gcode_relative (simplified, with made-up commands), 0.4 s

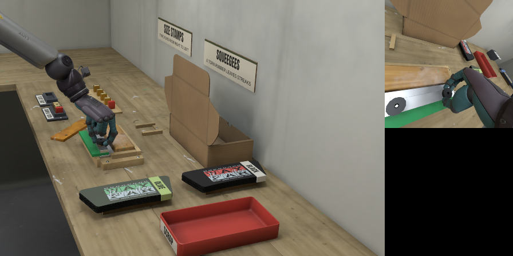R 616 -67 64, -1 1 -100, 92 -38 -1, 19, tips 13 28 124, 24 60 126, 6 63 125, -10 41 57, -22 41 52. Base. Camera 676 -1388 631, 14 92 -37, 99 -13 4

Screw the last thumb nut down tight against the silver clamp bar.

G91 G1 X0.2 Y-0.2 Z-0.3 A0.0 B-0.1 C-47.3 S4.3
M100 (ring) -1.0 1.8 -0.7
